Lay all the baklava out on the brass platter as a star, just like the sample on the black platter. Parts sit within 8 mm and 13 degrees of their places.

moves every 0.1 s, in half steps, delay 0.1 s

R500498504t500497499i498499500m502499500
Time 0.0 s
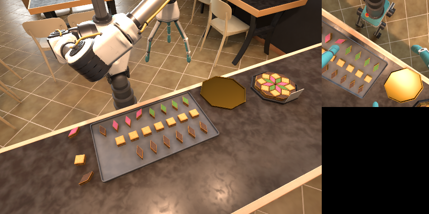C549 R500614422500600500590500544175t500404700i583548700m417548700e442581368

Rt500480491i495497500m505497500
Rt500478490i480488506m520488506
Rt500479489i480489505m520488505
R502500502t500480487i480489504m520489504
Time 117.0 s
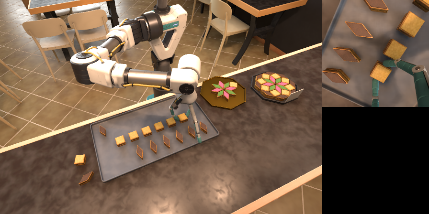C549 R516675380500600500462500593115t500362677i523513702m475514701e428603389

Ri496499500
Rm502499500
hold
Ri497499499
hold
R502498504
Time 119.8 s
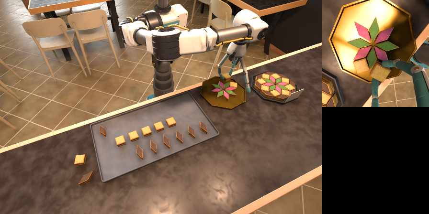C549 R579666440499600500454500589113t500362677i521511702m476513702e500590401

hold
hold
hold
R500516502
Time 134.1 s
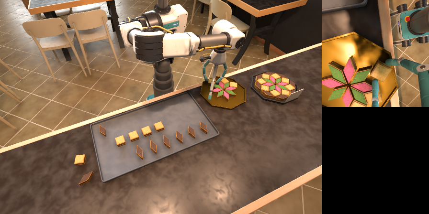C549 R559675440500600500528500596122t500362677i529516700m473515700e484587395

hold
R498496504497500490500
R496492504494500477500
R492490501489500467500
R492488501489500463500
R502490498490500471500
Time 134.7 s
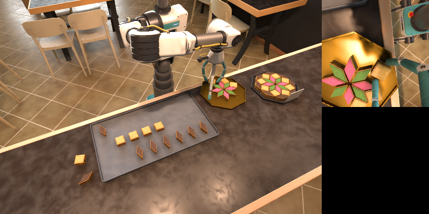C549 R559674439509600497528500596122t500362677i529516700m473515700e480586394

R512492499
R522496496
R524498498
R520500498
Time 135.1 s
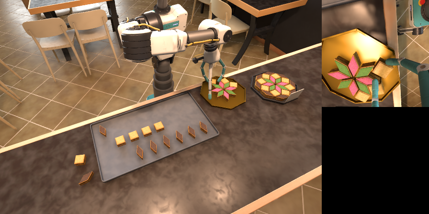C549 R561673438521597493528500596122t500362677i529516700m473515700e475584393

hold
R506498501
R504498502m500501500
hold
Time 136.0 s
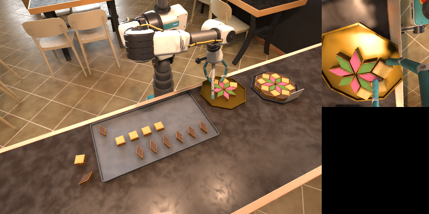C549 R563673438521597493528500596122t500362677i529516700m473516700e477585393

R479440488500496500500
R464448471502490502500
R442462445502484504500
R422474425501478508500
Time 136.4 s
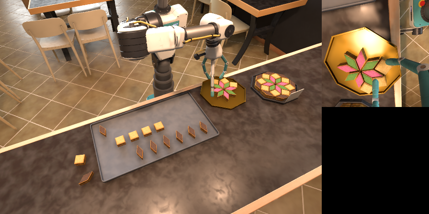C549 R560665435521598494525500597122t500362677i529516700m473516700e472582393

R402484405501474510500e363530478
R389490394501470510500
R383496386501468510500
R379498383501466512500
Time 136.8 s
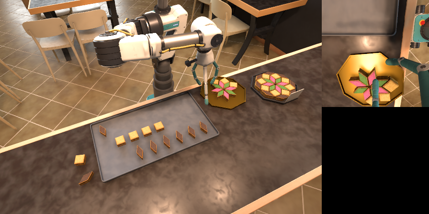C549 R544663421517598498511500599122t500362677i529516700m473516700e452587390

R379498383499466512500
R379498383499466514500e378536518
R379498383497466512500
R379498383497468512500
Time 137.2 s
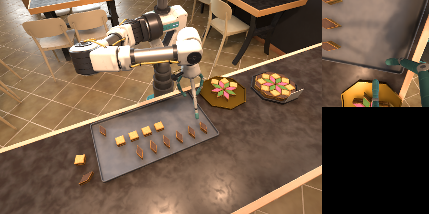C549 R525663402512599501493500600122t500362677i529516700m473516700e430594391

R379500383497468512500
R381502386497468512500
R387510392497468512500e432524526
R396518401495470512500
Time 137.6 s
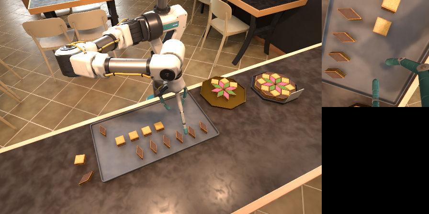C549 R505663383506600502475500597122t500362677i529516700m473516700e415599395

R415530418495476510500
R433536438495482508500
R459530462
hold
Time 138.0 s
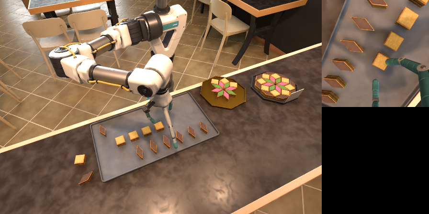C549 R491668370501600501463500593122t500362677i529516700m473516700e407603399

hold
hold
hold
R502512504500500502500
R502524504
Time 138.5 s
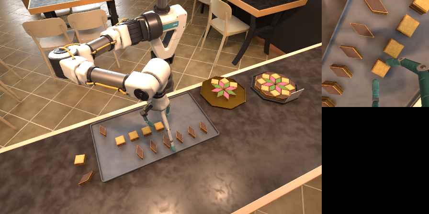C549 R489669369501600500462500592122t500362677i529516700m473516700e406604399

R502532504
R500530504
R500518504
hold
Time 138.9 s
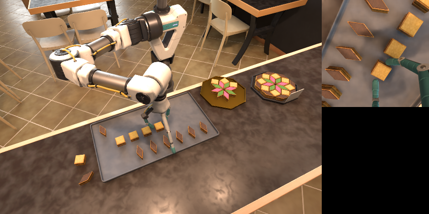C549 R489674369500600500462500592122t500362677i529516700m473516700e406605399

hold
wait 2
Ri498500501m501499501
hold
Ri498499501
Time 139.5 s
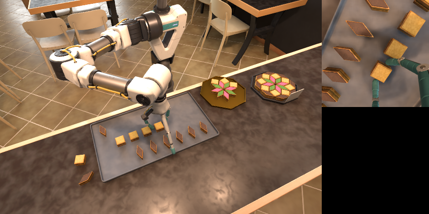C549 R489675369500600500462500592121t500362677i528516701m473515700e406606399

Rm502499501
Ri499499501
Ri498499501
Rm502499501
Ri497498500m502499500
Ri496498500m503498500
Rm503498500
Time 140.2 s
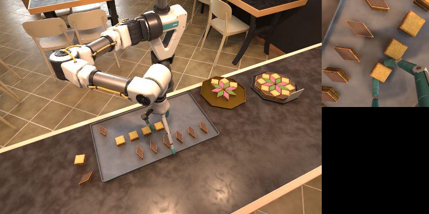C549 R489675369500600500462500592116t500362677i524514702m477514702e406606399

Ri496498499m503498500
Ri496498499m504498500
hold
Rm503499499
R502484502m503500499
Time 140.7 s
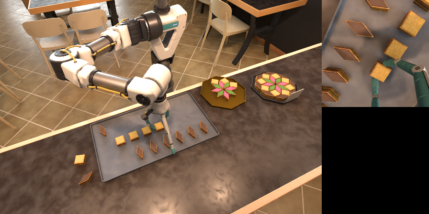C549 R489675369500600500462500592114t500362677i523513702m478512702e406606399

R502462502
R509442511
R524434524498498500500e514472497
R546442546e529468490
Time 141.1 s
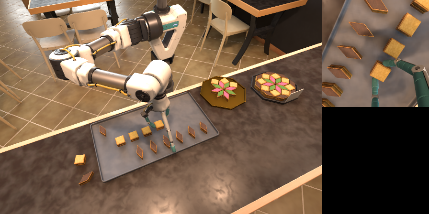C549 R490670370500600500462500592113t500362677i523512702m478512702e406604399

R573454566500496502500
R593470588500494502500
R610482602
R621492613500494500500e599474466
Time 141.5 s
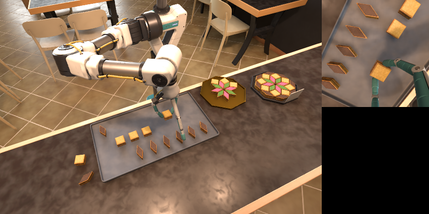C549 R501663379499600499460500591113t500362677i523512702m478512702e413599396

R625496617500494498500e609472469
R627498617500494498500e617470474
R626498619502494498500
R626498619502494498500
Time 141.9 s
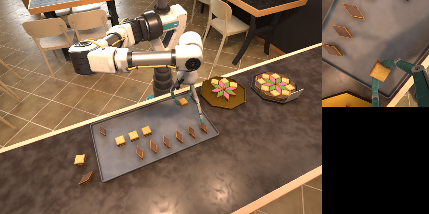C549 R520663397499600499457501590113t500362677i523512702m478512702e430594391

R626498619502492500500
R623504615
R615512608500494500500
R600522595500496498500e619492512
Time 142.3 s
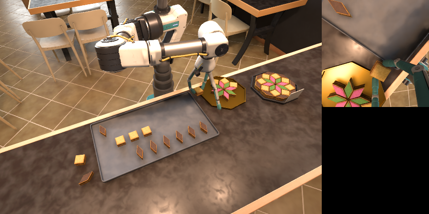C549 R540663414499600500453500589113t500362677i523512702m478512702e453590389

R580530577500496498500e595500512
R554528553e565504510
R530520531500498498500e536512503
hold
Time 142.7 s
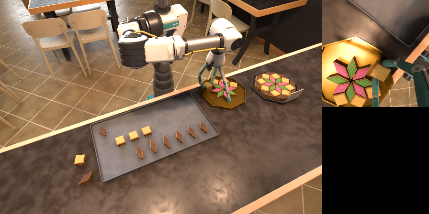C549 R553668426499600499452500588113t500362677i522512702m478512702e471589391

R503500506
hold
hold
R502512500500502498500
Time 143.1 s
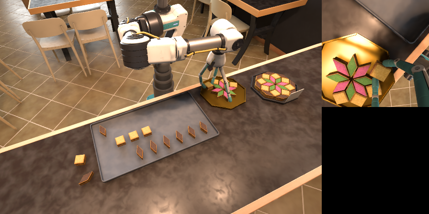C549 R553668427500600500451500587113t500362677i522512702m478512702e473590391

R502526500
R502532500
R502530502
R502522502
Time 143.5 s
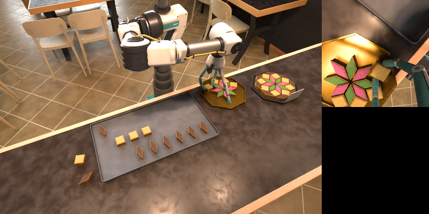C549 R554672426500600500452500588113t500362677i522512702m478512702e473592390

R500516504
hold
R500504504
hold
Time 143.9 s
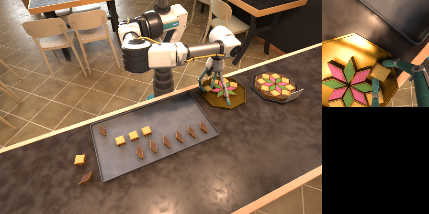C549 R554675426500600500452500588113t500362677i522512702m478512702e473593390

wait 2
Ri503502500m497502500
R502498502
hold
Ri501501499m498501499
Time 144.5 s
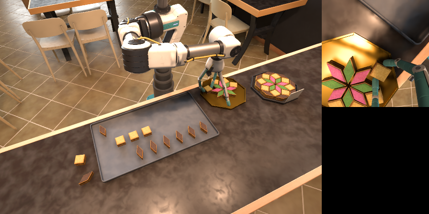C549 R554675426500600500452500588116t500362677i525513702m476514702e473593390

Ri501501499
hold
Ri501501499m499501499
Ri501501499m499501499
Rm499501499
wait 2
R498494502505500490500
R496492500512500481500
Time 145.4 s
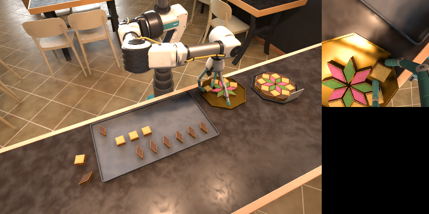C549 R554675426500600500452500588120t500362677i527515700m473516700e473593390

R492488497517500469500
R492488495519502465500
R500490500514502473500
R511494507509500485500
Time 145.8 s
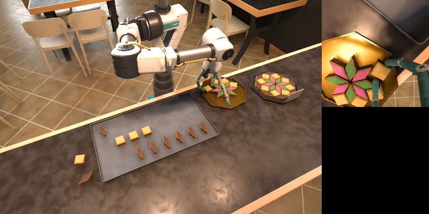C549 R554674426513599507452500588121t500362677i527515700m473516700e462598387

R521496514
R525498514
R521498512
R513498509
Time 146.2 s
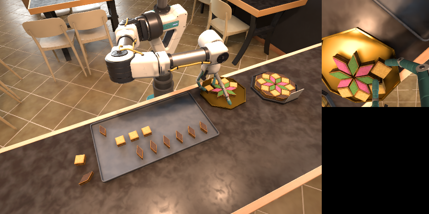C549 R556673427520597511452500588121t500362677i527516700m473516700e460600386

hold
hold
hold
R500474502
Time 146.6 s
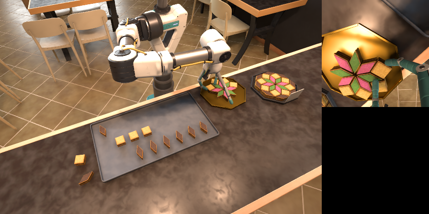C549 R558673428520597511452500588121t500362677i527516700m473516700e462600386

R494452497
R479440486
R460448473498502502500e450476504
R436462450498502504500
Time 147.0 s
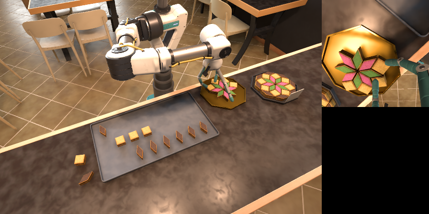C549 R556667427520597511452500588121t500362677i527516700m473516700e460598387

R413472432495504508500
R391484414495504508500
R376490403495504510500
R366496396495504510500
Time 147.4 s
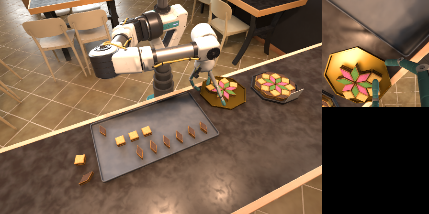C549 R542663416517598508454501589121t500362677i527516700m473516700e447596387

R364498394495506512500e369520525
R364498394495506512500e377518532
R364498394495506512500e385518536
R364498394495504512500e390516541
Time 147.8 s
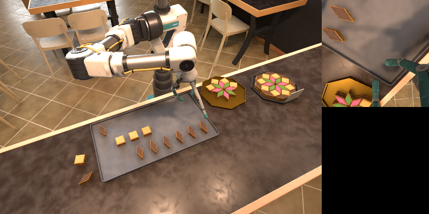C549 R520663399513599506457500590121t500362677i527516700m473516700e425599391

R362498394493504513500
R363498392493504513500
R364500394493506511500
R372508399495506512500
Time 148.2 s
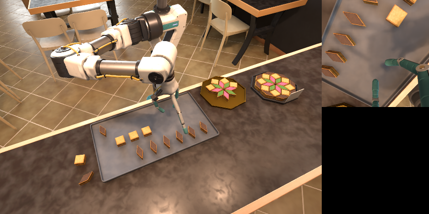C549 R498663381507600503459500591121t500362677i527516700m473516700e409602398

R383518408495506510500
R404530426495504510500
R427536444
R455528466
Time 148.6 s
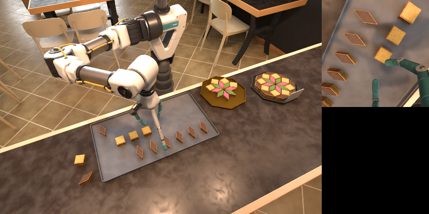C549 R479666367502600501461500592121t500362677i527516700m473516700e399606403

R477516484
hold
hold
R502498504500500502500
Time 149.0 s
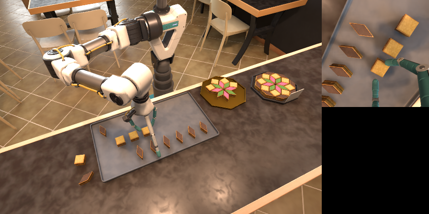C549 R475669363501600500462500592121t500362677i527516700m473516700e396608405

hold
hold
R502496502
R502504502e498496502
R502518502
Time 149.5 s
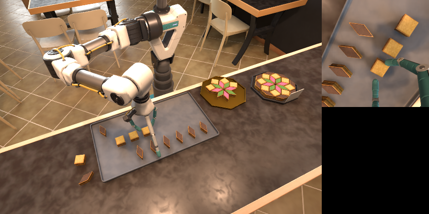C549 R475669364500600500462500592121t500362677i527516700m473516700e397608404

R502528502
R502532502
R502524502
hold
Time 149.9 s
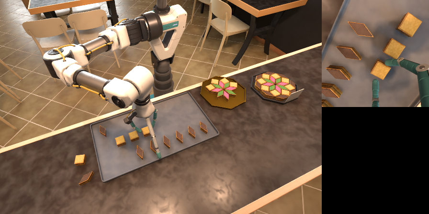C549 R475673363500600500462500592121t500362677i527516700m473516700e397608405

R502504502
hold
hold
hold
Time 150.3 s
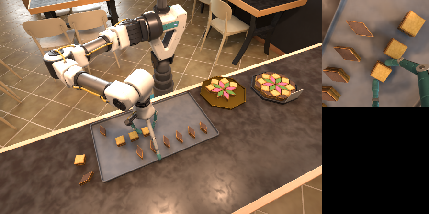C549 R475675363500600500462500592121t500362677i527516700m473516700e396609404

Ri497498500m502499500
Ri498499501m501499501
Rm501499501
Ri498499501m501499501
hold
Rm502499501
Ri498499501
Rm502499501
Ri497498500m503498500
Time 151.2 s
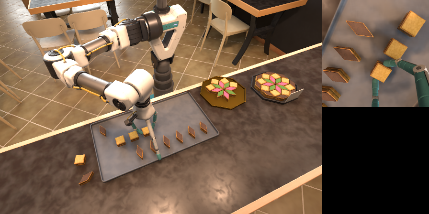C549 R475675363500600500462500592116t500362677i523513702m476514702e396609405

Ri496498499m503498500
Rm504498499
Ri496499499m505499499
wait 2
R502472504
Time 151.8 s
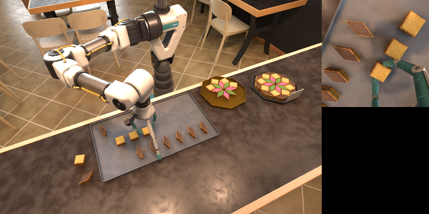C549 R475675363500600500462500592114t500362677i523512702m477513702e396609405

R504450504
R519434514498496502500
R538436527500490502500
R569448544500480502500
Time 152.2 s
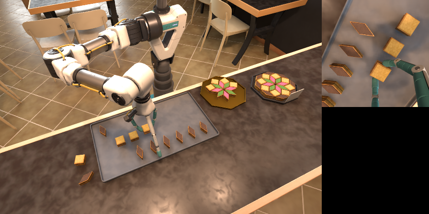C549 R476668364500600500461500592113t500362677i522512702m478512702e397607404

R593462558500472500500
R616478572500464500500e574474460
R632488581500460500500e588470457
R641494586500458500500
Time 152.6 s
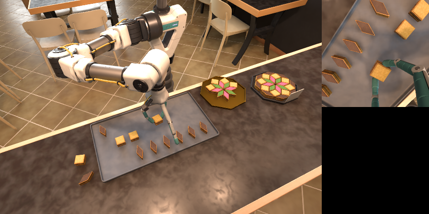C549 R491663372500600500447500585113t500362677i522512702m478512702e405603399

R645496589500458500500
R643500590502458500500
R643500590502456500500
R643498590502456500500e633484471
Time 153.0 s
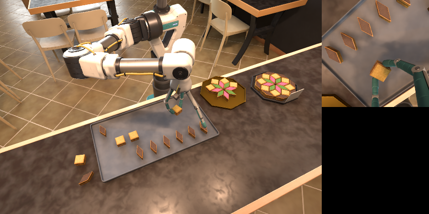C549 R513663385499600500429500571113t500362677i522512702m478512702e423599392

R643498590500456498500e640482480
R645498591500456498500
R643500590500458498500
R635508586500460498500
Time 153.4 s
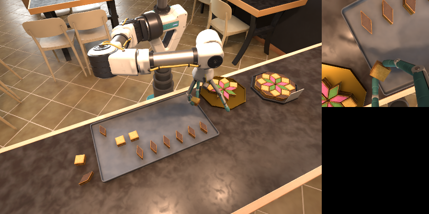C549 R536663399499600500414499552113t500362677i522512702m478512702e446595388

R624516579500464498500
R601526565500470498500
R578530551500476498500
R547524532
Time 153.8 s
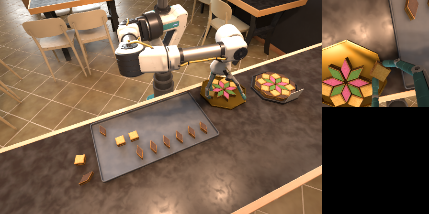C549 R555666410499600500406499534113t500362677i522512702m478512702e468596388

hold
hold
hold
R502498502500498500500
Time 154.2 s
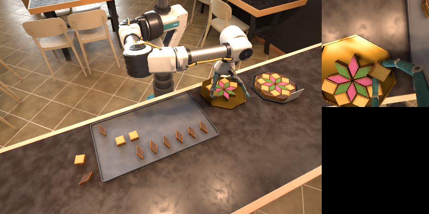C549 R559668413500600500405500530113t500362677i522512702m478512702e474597389

R502498502
hold
hold
R499512506498502500500
R497524506
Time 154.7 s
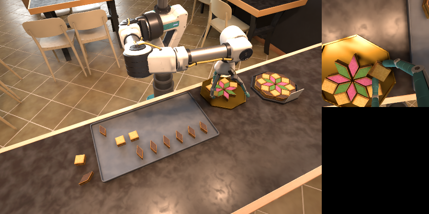C549 R560668413499600500404499529113t500362677i522512702m478512702e475597389

R497532506
R498530504
R500522504
R500516502
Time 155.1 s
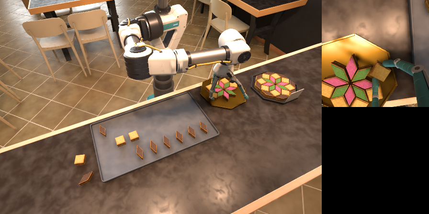C549 R559672413500600499405500530113t500362677i522512702m478512702e475599388

hold
hold
hold
hold
